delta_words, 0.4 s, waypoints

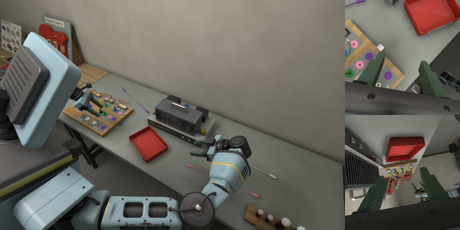R 102 685 486, -73 56 40, -48 0 -88, 60. L -410 665 725, 58 81 2, 3 1 -100, 60. Base. Camera 864, -1 70 72, 100 1 0

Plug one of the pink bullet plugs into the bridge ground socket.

R right 1 down 125 away 2 tipaway 0 L right 0 B500500500
